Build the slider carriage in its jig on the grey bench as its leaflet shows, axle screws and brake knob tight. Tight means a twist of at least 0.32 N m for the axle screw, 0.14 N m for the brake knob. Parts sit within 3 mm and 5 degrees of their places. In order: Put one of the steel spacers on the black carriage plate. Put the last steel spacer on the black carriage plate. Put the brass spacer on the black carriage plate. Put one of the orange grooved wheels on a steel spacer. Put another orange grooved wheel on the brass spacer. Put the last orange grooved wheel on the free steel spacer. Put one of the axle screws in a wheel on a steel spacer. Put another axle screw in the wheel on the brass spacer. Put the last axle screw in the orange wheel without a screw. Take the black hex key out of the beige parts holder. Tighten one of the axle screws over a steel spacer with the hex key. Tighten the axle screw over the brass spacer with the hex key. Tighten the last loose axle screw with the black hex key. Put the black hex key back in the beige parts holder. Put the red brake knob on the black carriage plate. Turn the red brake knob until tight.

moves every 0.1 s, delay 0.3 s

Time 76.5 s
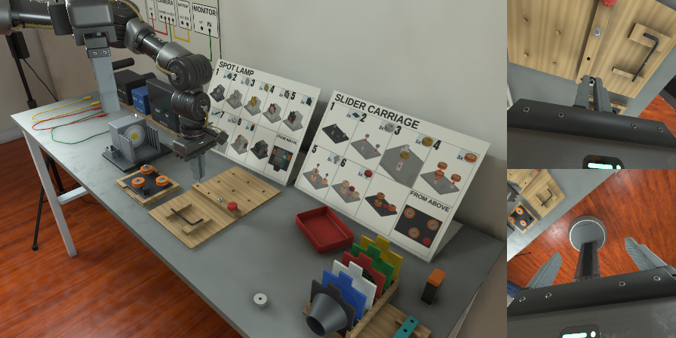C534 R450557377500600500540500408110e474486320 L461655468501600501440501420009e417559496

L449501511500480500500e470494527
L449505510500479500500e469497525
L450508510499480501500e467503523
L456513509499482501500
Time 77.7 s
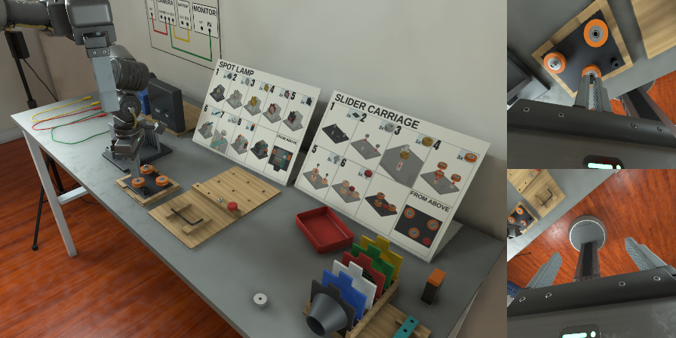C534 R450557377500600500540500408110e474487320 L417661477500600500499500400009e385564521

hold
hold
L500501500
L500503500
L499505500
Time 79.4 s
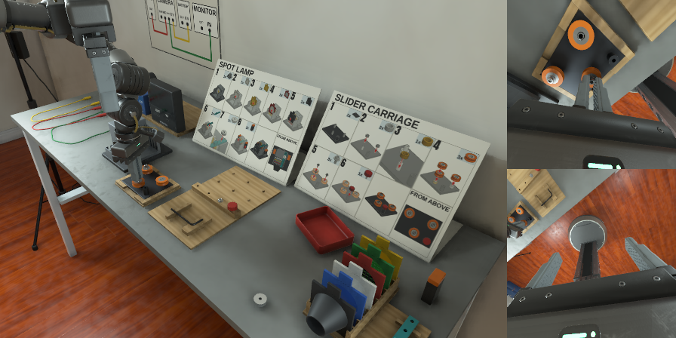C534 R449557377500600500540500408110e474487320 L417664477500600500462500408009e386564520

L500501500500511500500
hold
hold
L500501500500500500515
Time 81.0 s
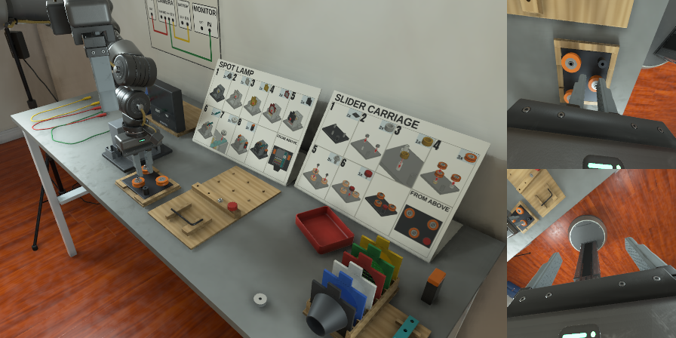C534 R449557377500600500540500408110e474487320 L426657474500600500422500438020e393558518

L551500483500493500500
L551502483500493500500
L551506483501493499500e533502458
L550509483501493499500
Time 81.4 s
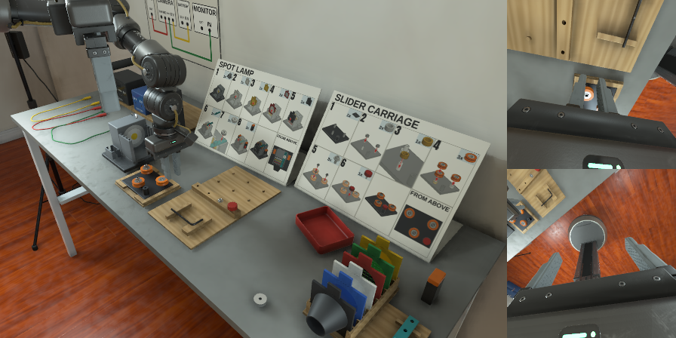C534 R450557377500600500540500408110e474487320 L448656468500600500428499430020e407558507

L545512485500493499500
L536515488500494499500
L523515493500496499500
L512513497
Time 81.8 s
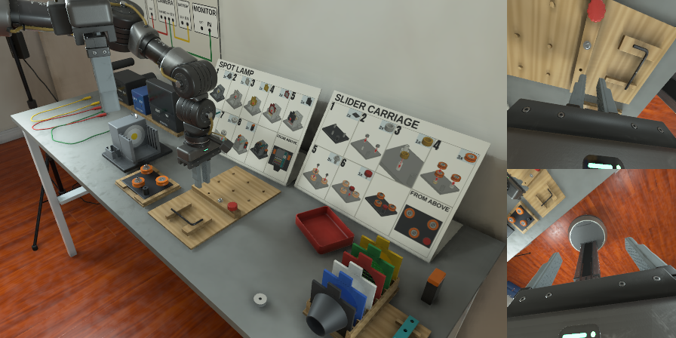C534 R450557377500600500540500408110e474486320 L469658461500600500436500423020e421559490

L504508500
hold
hold
hold
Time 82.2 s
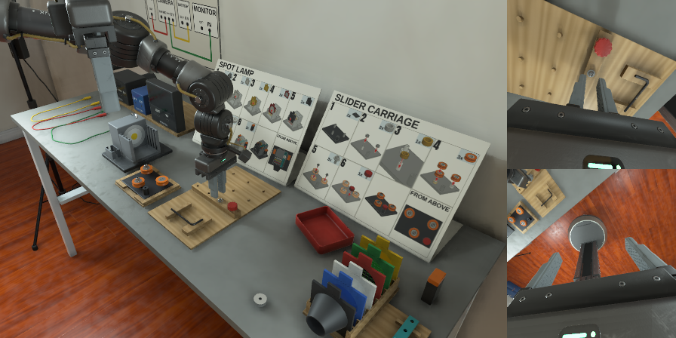C534 R450557377500600500540500408110e474487320 L477664458500600499440499420020e427564476

L501504499501506500500
L503508498501512500500
L502510498500510500500
L501509500
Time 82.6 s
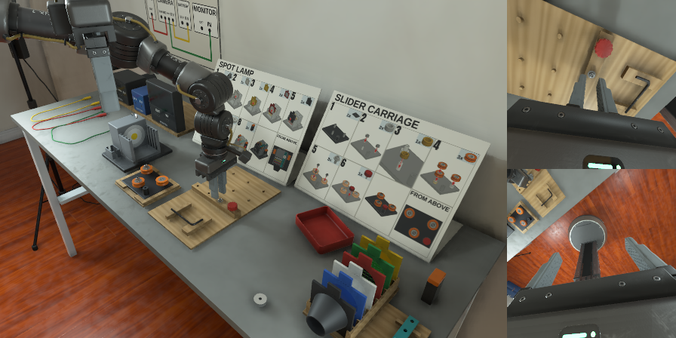C534 R450557377500600500540500408110e474487320 L478664458500600500439500421020e427565476

L500506500
hold
L500501500
L500500500500500500480
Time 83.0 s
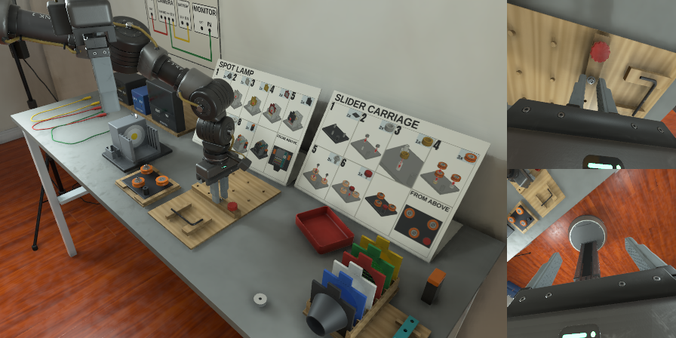C534 R450557377500600500540500408110e474487320 L478668457500600500431500428020e428567473

hold
hold
hold
hold
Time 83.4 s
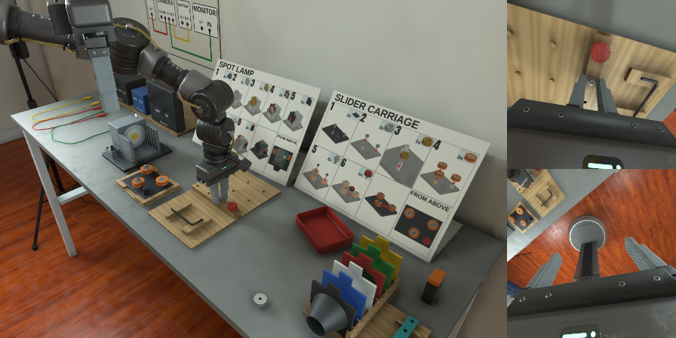C534 R450557377500600500540500408110e474487320 L478668457500600500431500428019e428567472

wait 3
L500492500
L498483501
L491471505500497500500
L481466509500494500500
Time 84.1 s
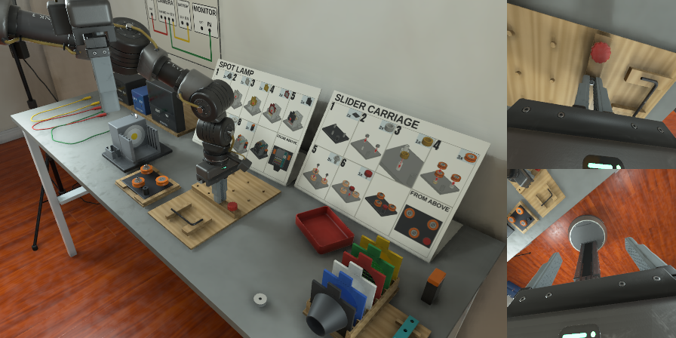C534 R450557377500600500540500408110e474487320 L478668457500600500431500428009e428567472

L467470517500490500500
L455481523500488501500e472487551
L449491526499486501500e467493550
L448497526499486501500
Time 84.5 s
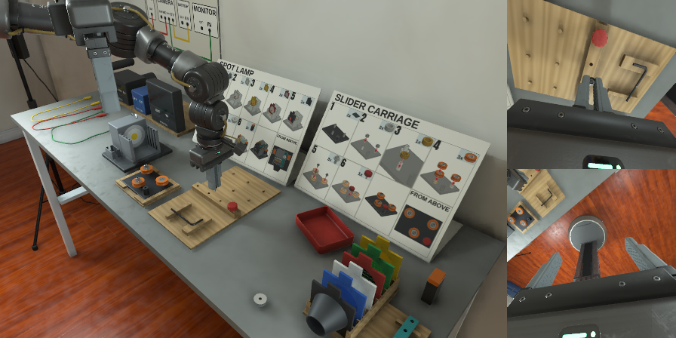C534 R450557377500600500540500408110e474487320 L474656460501600500435501424009e425560482

L447502526499486501500
L448507526500487501500
L454513523500488501500
L463516518500490500500
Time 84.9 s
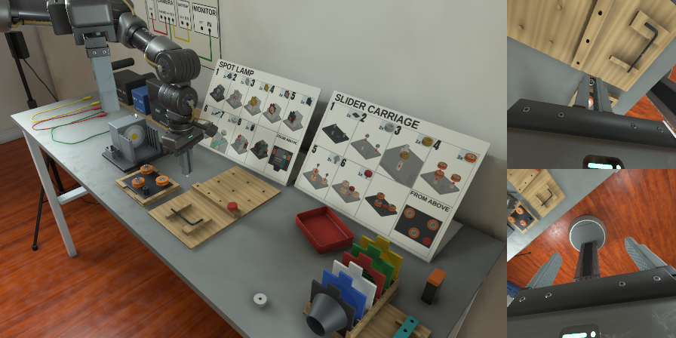C534 R450557377500600500540500408110e474487320 L453653470501600500451500413009e412557502

L477516511500493500500
L489514506500496500500
L497509502
L500504500500499500500
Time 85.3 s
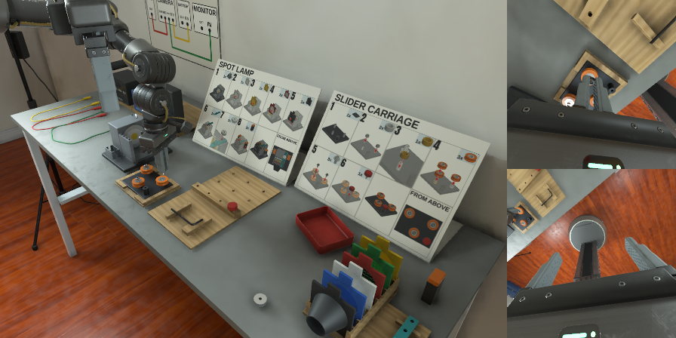C534 R449557377500600500540500408110e474487320 L435658479500600500465500406009e397561515

hold
hold
hold
L500501500
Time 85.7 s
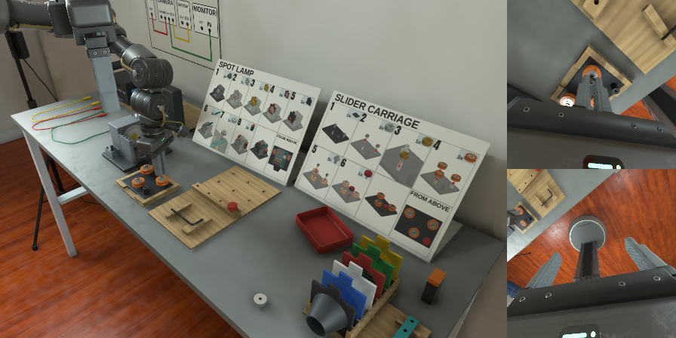C534 R450557377500600500540500408110e474486320 L434661479500600500468500405009e394563516

L500503499
L500504499
L500505500
L500506500
